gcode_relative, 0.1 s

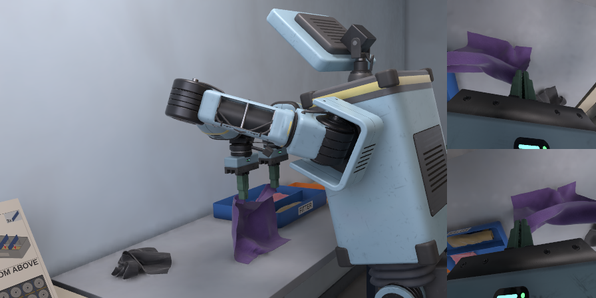R 352 -37 196, 0 0 -100, -1 100 0, 2. L 352 139 197, 0 0 -100, 1 100 0, 2. Base. Camera -464 1267 534, 61 -78 -14, -79 -61 -5

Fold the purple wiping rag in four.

T1 G91 G1 X12.4 Y0.0 Z-10.2 A0.0 B0.0 C0.0 S0.0
T2 G91 G1 X12.4 Y-0.4 Z-10.2 A0.0 B0.0 C0.0 S0.0
